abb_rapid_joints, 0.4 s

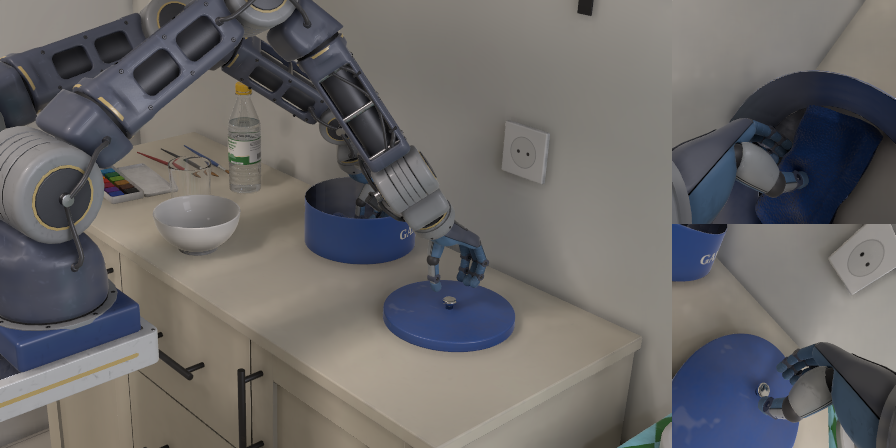R joints -3 54 -28 102 118 25 -112, 771 -278 65, 0 0 -100, 99 -12 0, 37, tips 13 14 104, 18 64 105, 3 64 105, -11 64 102. L joints 5 73 31 61 125 -34 -143, 876 12 28, -21 1 -98, -98 8 21, 34, tips 12 -16 105, 18 -63 106, 3 -62 106, -11 -60 103. Torso joints 573. Camera -267 -1200 757, 60 69 -40, 76 -65 2
T_ROB_R: MoveAbsJ [-3.0,53.8,-27.8,101.8,118.3,25.0,-112.5], vmax, fine, tool0;
T_ROB_R: g_MoveTo 37.5;
T_ROB_R: Set_thumb [13.1,14.0,104.3];
T_ROB_R: Set_index [17.7,64.1,105.2];
T_ROB_R: Set_middle [3.3,64.1,105.1];
T_ROB_R: Set_ring [-10.8,64.4,102.4];
T_ROB_L: MoveAbsJ [4.7,72.6,31.2,60.5,125.4,-33.8,-143.1], vmax, fine, tool0;
T_ROB_L: g_MoveTo 33.9;
T_ROB_L: Set_thumb [12.2,-15.8,104.7];
T_ROB_L: Set_index [17.6,-62.5,105.8];
T_ROB_L: Set_middle [3.4,-62.1,105.7];
T_ROB_L: Set_ring [-11.2,-60.3,102.9];
Set_torso [573.2];

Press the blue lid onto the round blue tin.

T_ROB_R: g_MoveTo 37.4;
T_ROB_R: Set_thumb [13.1,13.3,104.2];
T_ROB_R: Set_index [17.8,64.0,105.2];
T_ROB_R: Set_ring [-10.7,64.5,102.4];
T_ROB_L: MoveAbsJ [6.4,62.5,31.5,69.6,123.2,-32.1,-138.1], vmax, fine, tool0;
T_ROB_L: g_MoveTo 37.8;
T_ROB_L: Set_thumb [12.5,-13.5,104.7];
T_ROB_L: Set_index [17.5,-64.2,105.2];
T_ROB_L: Set_middle [3.4,-64.1,105.7];
T_ROB_L: Set_ring [-10.4,-64.7,102.4];
